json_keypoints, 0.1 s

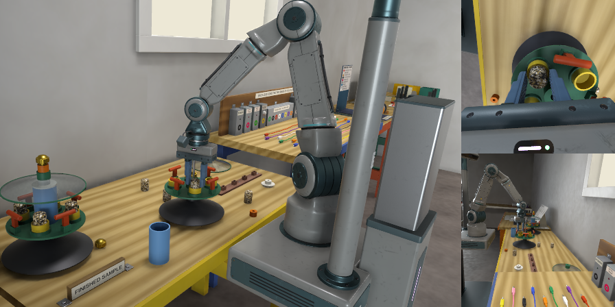R 422 53 138, 0 0 -100, 95 31 0, 35. Base. Camera -296 884 570, 56 -78 -29, -80 -60 7
{"arm": {"points": [421.9, 52.6, 258.5, 395.8, 44.3, 138.5, 448.0, 61.4, 138.5]}, "base": [0.0, 0.0, 0.000]}

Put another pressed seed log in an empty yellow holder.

{"arm": {"points": [421.9, 52.6, 268.4, 392.6, 43.2, 148.4, 451.3, 62.6, 148.4]}, "base": [0.1, 0.0, 0.000]}
